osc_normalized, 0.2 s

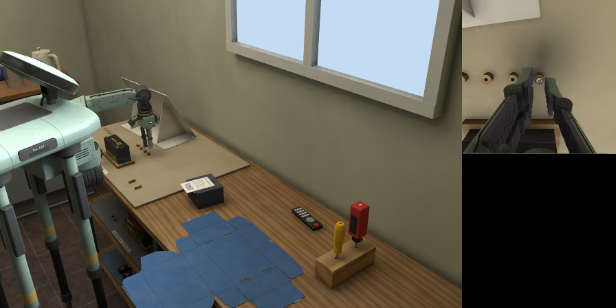R 666 149 68, 0 0 -100, -28 -96 0, 14. Base. Camera -576 -1372 980, 69 57 -45, 62 -78 -3

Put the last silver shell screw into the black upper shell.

[0.001, 0.000, -0.010, 0.000, 0.000, 0.000, 0.76, 0.000, 0.000, 0.000]
